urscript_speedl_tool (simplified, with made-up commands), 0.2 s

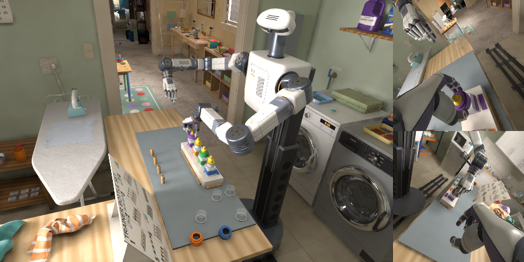R -122 640 1463, 0 100 -1, 35 -1 -94, 16, tips 15 25 124, 15 69 126, 6 43 74, -10 40 66, -22 39 59. L 6 739 1237, 0 100 -1, 55 -1 -84, 42, tips 15 -16 125, 24 -73 125, 6 -74 125, -10 -40 60, -21 -40 54. Base. Camera 866, 2 50 86, 100 -4 0

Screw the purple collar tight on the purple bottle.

right: speedl(in_tool([0.000, 0.000, 0.000, 0.00, 0.00, 0.00]), a=5)
right: rq_move(214)
right: set_thumb([0.000, 0.000, 0.000])
right: set_index([0.000, 0.000, 0.000])
right: set_middle([0.000, 0.000, 0.000])
right: set_ring([0.000, 0.000, 0.000])
right: set_little([0.000, 0.000, 0.000])
left: speedl(in_tool([-0.002, 0.003, 0.002, 0.01, 0.00, 1.52]), a=5)
left: rq_move(181)
left: set_thumb([0.000, 0.000, 0.000])
left: set_index([0.000, 0.000, 0.000])
left: set_middle([0.000, 0.000, 0.000])
left: set_ring([0.000, -0.004, -0.007])
left: set_little([-0.002, -0.004, -0.006])
set_base([0.000, 0.000, 0.00])
